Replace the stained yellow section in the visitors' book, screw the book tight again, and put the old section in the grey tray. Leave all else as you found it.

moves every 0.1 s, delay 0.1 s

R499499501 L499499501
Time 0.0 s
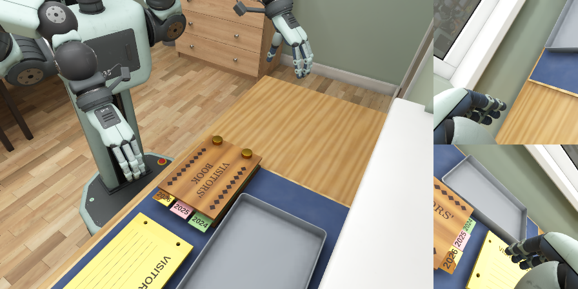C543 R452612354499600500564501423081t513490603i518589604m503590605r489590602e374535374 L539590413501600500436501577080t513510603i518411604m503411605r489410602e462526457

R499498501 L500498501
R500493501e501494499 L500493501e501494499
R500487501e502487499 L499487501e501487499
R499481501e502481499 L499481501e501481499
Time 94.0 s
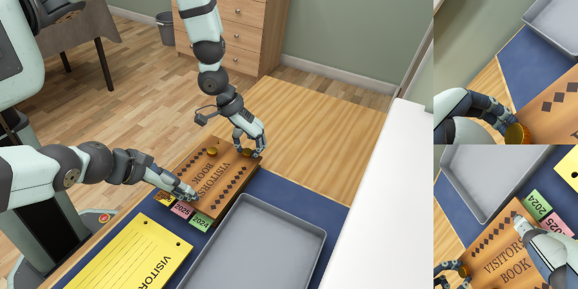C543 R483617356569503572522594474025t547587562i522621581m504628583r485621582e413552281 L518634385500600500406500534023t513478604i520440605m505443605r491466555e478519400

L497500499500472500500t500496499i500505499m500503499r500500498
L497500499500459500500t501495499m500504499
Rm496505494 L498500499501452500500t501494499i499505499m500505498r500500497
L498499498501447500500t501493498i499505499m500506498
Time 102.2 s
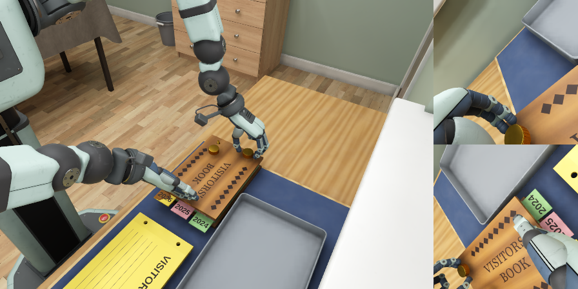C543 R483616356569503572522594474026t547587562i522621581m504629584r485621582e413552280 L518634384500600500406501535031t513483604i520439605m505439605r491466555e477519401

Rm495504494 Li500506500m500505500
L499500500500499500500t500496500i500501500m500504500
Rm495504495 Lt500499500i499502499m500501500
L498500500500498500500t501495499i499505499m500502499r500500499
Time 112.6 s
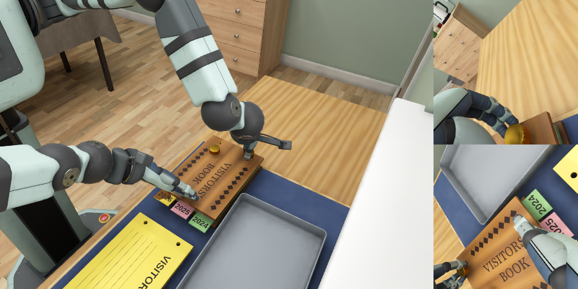C543 R483616356569504572522594474026t547587562i522621581m504629586r485621582e413552280 L519633382500600501507501400020t512477604i520443605m505445605r491465548e474543374

L500498498500454500500e500546496
Rm496506491 L499498498500476499500
L499498499500493500500
hold
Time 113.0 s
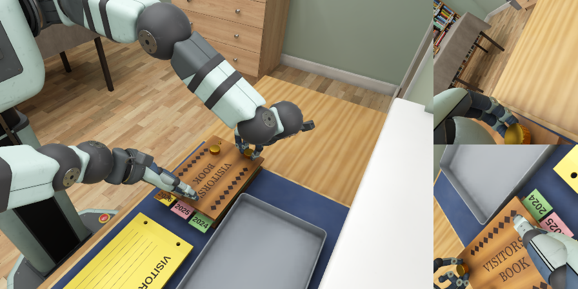C543 R483616356569504572522594474026t547587562i522621581m504629586r485621582e413552280 L519633382500600501557501418020t512476604i520442606m505444605r491465547e474555373

Rm496505492
Rm496505491 Lt501494499i499505499m500504499
Rm496505492 Lt500499500i500501500m500501500
Rm496506491 L499498500499509499500t500501500i500499500m500499500
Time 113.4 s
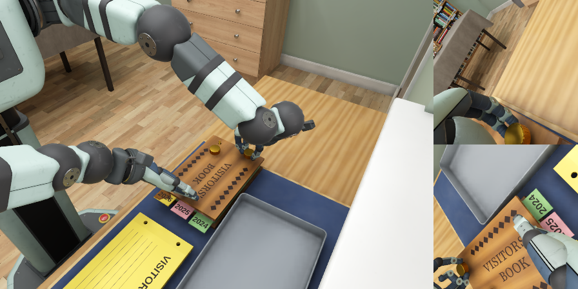C543 R483617356569504572522594474025t547587562i522621581m504629586r485621582e413552280 L519633382500600501557501418021t512476604i520441606m505443606r491465547e474555373

Rm496505492 L498499501499529500500
Rm496506490 L498499501500546500500t500501500m500500499
Rm496505491 L498499501500554500500t500501500i500499500m500499500
Rm496506490 L498499501499556500500t500504500i500496500m500496500
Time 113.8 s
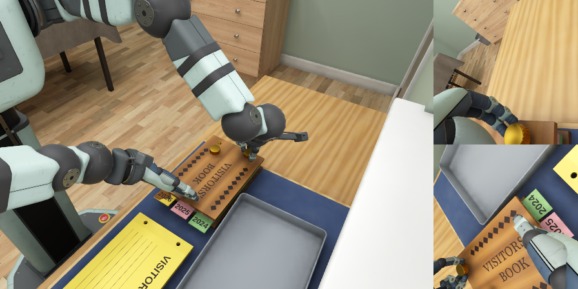C543 R483617356569503572522594474025t547587562i522621581m504629586r485621582e413552280 L519633382500600501503501400024t513478604i520440606m505442606r491465547e475540376

Rm496505490 L498499501499557500500m500496500
Rm496506489 L498499501499557499500i500498500r500500501
Rm495506488 L498500502499557499500t500502500i500500499r500501504
Rm496507487 L499500502499556500500i500501499r500502505
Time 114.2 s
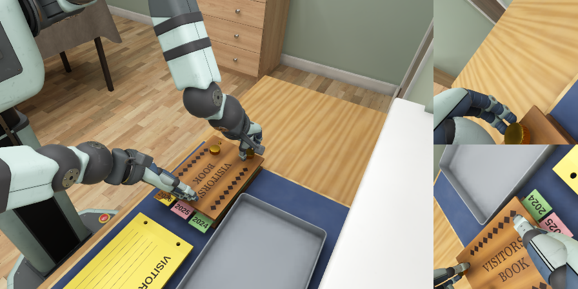C543 R483617356569503572522594474025t547587562i522621581m504628584r485621582e413552280 L518633382500600500427500432031t512481604i520437606m505438606r491465549e473525381

Rm496505492 L500500502499555500500m501500500r500501505e503484520
L500500501499554500500t500501500i500501500r500500504
Rm496505495 L500499501499551499500r500500503
L501499501499548499500
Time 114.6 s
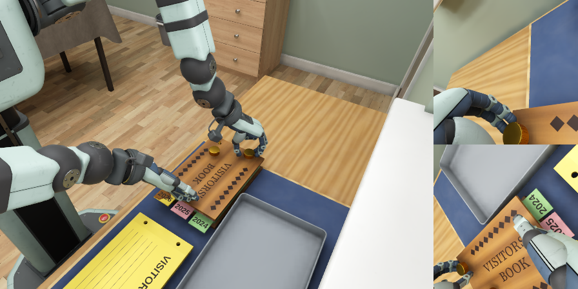C543 R483617356569503572522594474025t547587562i522621581m503628582r485621582e413552280 L518634383499600500400499504031t512482604i520438605m506438606r491466555e475519392

Rm496505495 L502499501499535499500
Rm496505495 L502499500500516499500
L500499499
Rm496505496
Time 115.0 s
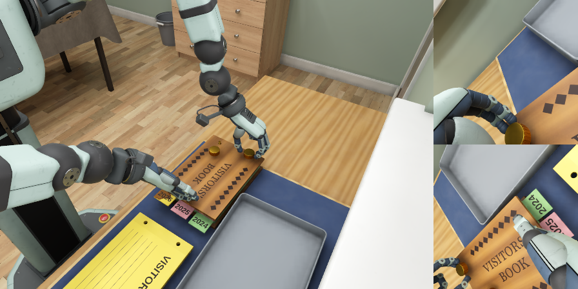C543 R483617356569504572522594474025t547587562i522621581m503629584r485621582e413552280 L519634383500600500406500535032t512483604i520438605m506438606r491466555e477518400

Lm500501499
Lt500497500i500503500m500505499
Lt500496500i500505500m500505500
Rm496504495 L499501500t500496500m500504500
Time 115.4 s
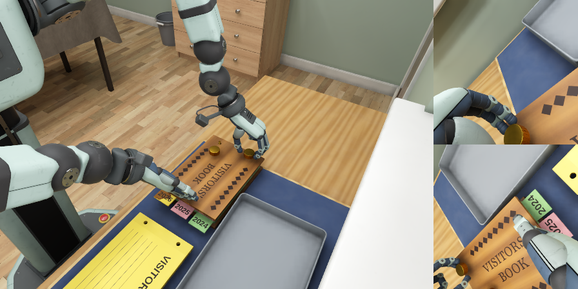C543 R483617356569504572522594474025t547587562i522621581m503629585r485621582e413552280 L519633383500600500406500535026t512480604i520441605m506441605r491466555e477518400

L499501500t500496500i500505500m500499500
Rm497505494 Li500499500
L499500501500499500500t500499500i499501500m500502500
L498499500500487500500t501493499i499505499m500506499r500500499
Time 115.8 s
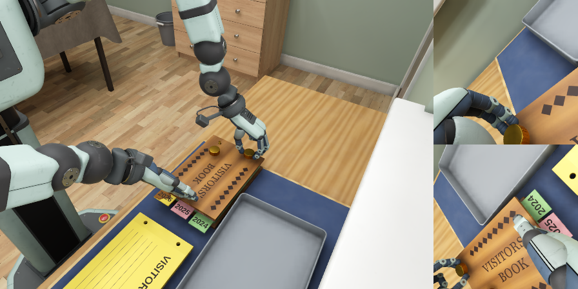C543 R483617356569504572522594474025t547587562i522621581m504629586r485621582e413552280 L519634383500600500406500534024t512478604i520441606m506441605r491466555e477519400

L498499500500469501500t501487496i499509497m499509497r500500497
Rm496504495 L498498499501456501500t502486495i499510497
L498497499501450500500t502486495i498511497m499510497r500500498
L498497499501447499500t502486496m500509497r500500498
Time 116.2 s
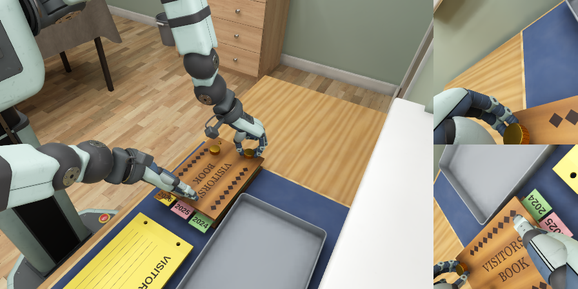C543 R483617356569504572521594474025t547587562i522621581m504628587r485621582e413552280 L519634383499600500402499478020t512475603i520443605m505443605r491466552e474520388

L498497499501444499500r500500498
L498496498501442499500r500500498
L499496498501442500500
L499496498501443500500r500499498
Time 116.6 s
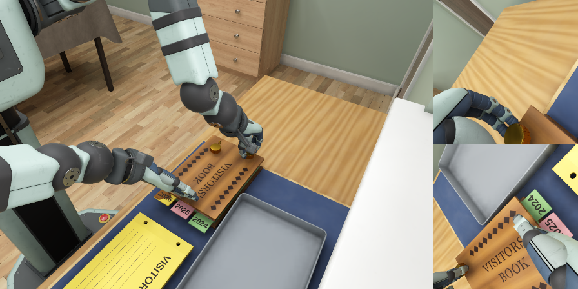C543 R483617356569504572521594474025t547587562i522621581m504628587r485621582e413552280 L519633382500600500450500414020t512476604i520443605m505444605r491466550e474529379

L500496498501442500500
L500495498501443500500
L500497500500445500500m500507498r500499498
Rm497504493e500504500 L500499499500449500500e498547492
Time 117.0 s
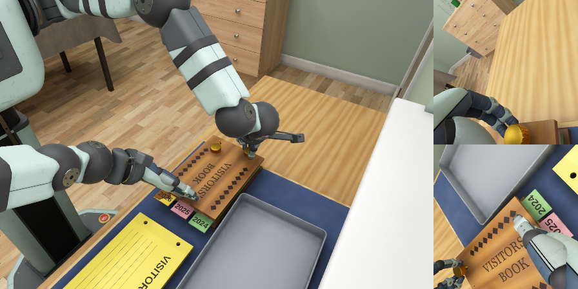C543 R483617356569504572522594474025t547587562i522621581m504628587r485621582e413552280 L519632382500600501532501405020t513476604i520443605m505445605r491465548e475547374

L499499497500469500500
Rm497506491 L498498499500489500500
Rm497507491 Lt500487496i499508498m500506498r500499500
Rm497507490 Lt500490497i499507498m500505498
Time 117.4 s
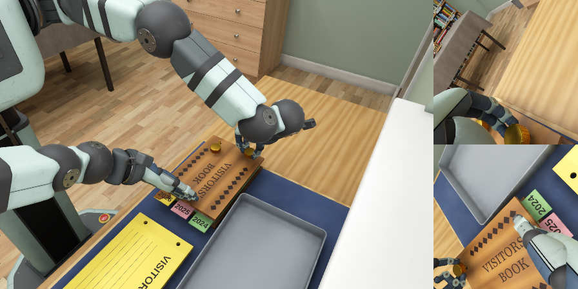C543 R483617356569504572522594474025t547587562i522621581m504628585r485621582e413552280 L519632381500600501557500418020t513476604i520443605m505444605r491464547e474553373

Rm497507491
hold
Rm497505495 Li499506499
Rm496507492 L498498501
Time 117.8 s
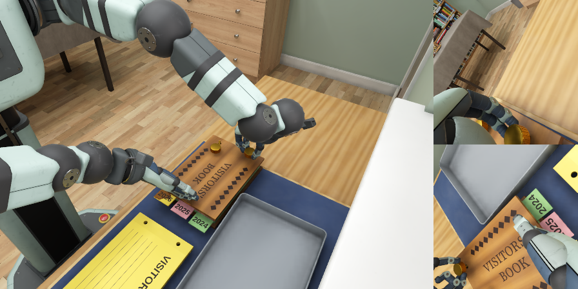C543 R483617356569503572522594474025t547587562i522621581m504629585r485621582e413552280 L519632381500600500557500417020t512477604i520444605m505445605r491463547e474553373

Rm496505493
Rm496505494
hold
hold
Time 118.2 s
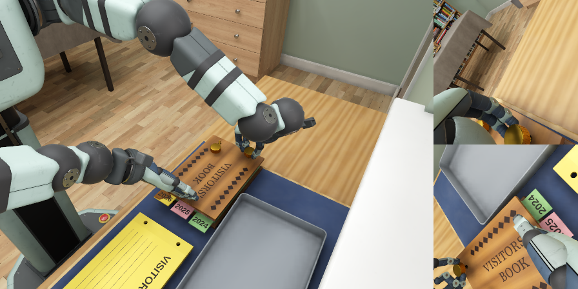C543 R483617356569504572522594474025t547587562i522621581m504629586r485621582e413552280 L519632381500600500556500417020t512477604i520444605m505445605r491463547e474553373

Rm496506492 L499497501
Rm496504494 L498495501500501500500
L498494500500506500500
Rm496505493 L497495499500513500500
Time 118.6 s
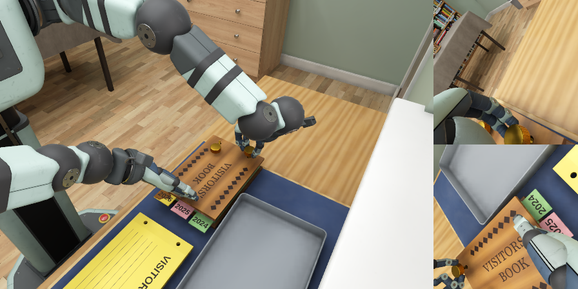C543 R483617356569504572522594474025t547587562i522621581m504628586r485621582e413552280 L519630381500600500554500416020t512477604i520444605m505445605r491463547e474550373

L494496498500530500500
Rm497506492 L491497496500545500500
L489497493499553500500t500488497i499507498
L488499492499554500500t500486496i499508498
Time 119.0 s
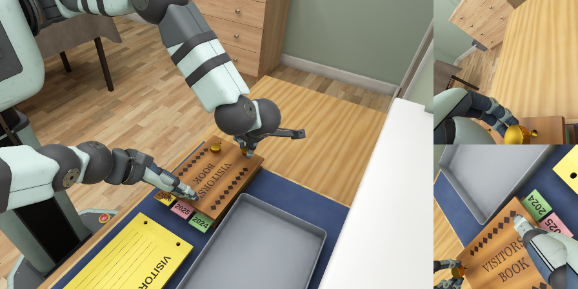C543 R483617356569504572522594474025t547587562i522621581m504628586r485621582e413552280 L516629380500600500498500400020t512477604i520444605m505445605r491463547e473534375

L487501492500554500500t501485496m500506498
L486502492500554500500t502484496i499509498m500507498e487472498
L487503493499554500500
L489505494499553500500
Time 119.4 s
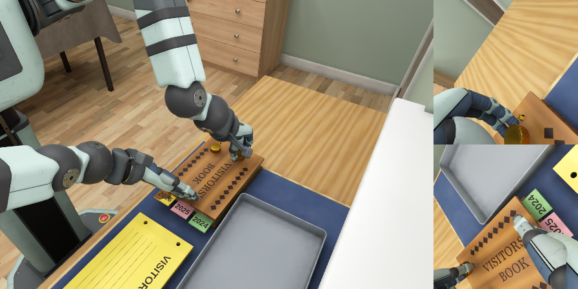C543 R483617356569504572522594474025t547587562i522621581m504628586r485621582e413552280 L511630376500600500427500432020t511476604i520444606m505444605r491463547e469522376

L492507495499553500500
L494508496499551499500
L497507498499536499500t502486495i499508497
L499505499499519499500
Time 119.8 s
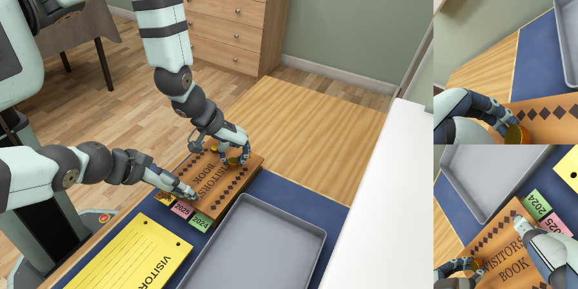C543 R483617356569504572522594474025t547587562i522621581m504629586r485621582e413552280 L508634374500600500400500494020t512477604i520444606m505444605r491463547e470519381

L500503500500508500500t501489497i499506498m500505498
Rm496505493 L500502500t501490498
hold
Rm496505494 Lt502489497m500504499
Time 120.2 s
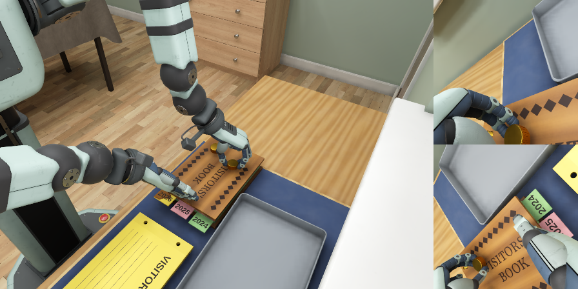C543 R483617356569504572522594474025t547587562i522621581m504628586r485621582e413552280 L509635374500600500400500501020t512477604i520444605m505445605r491463547e471519383

Rm496505495 Lt502488497
Rm496505494
Rm496506492 Lt501491498i499504499m500503499
Rm496504495 Lt500497500i500501500m500501500
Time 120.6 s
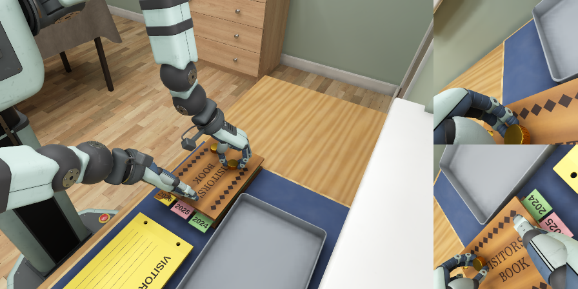C543 R483617356569504572522594474025t547587562i522621581m504628587r485621582e413552280 L509635374500600500400500501020t512477604i520444605m505445605r491463547e471519383

Lt500501500i500499500m500499500
Rm497504494 L499499501
L499496501500501500500t500501500i500499500m500499500
Rm496506491 L498489503i500499500m500499500
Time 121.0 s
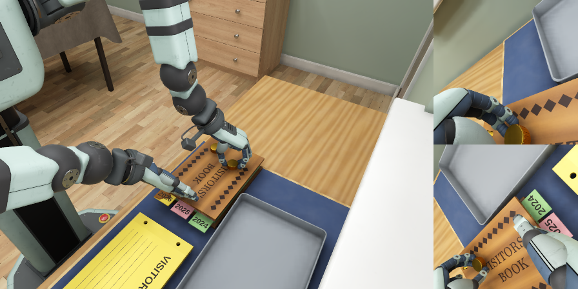C543 R483617356569504572522594474025t547587562i522621581m504628587r485621582e413552280 L508634374500600500400500502024t512479605i521442605m505443605r491463547e471519383

Rm496507491 L495484508499502500500t500503500i500497500m500497500
Rm497507491 L489487519498503501500t500506500i500494500m500493500r500501502
L484491530497503502500t501506500r500502505
L481494535496503502500i499496500r500502506
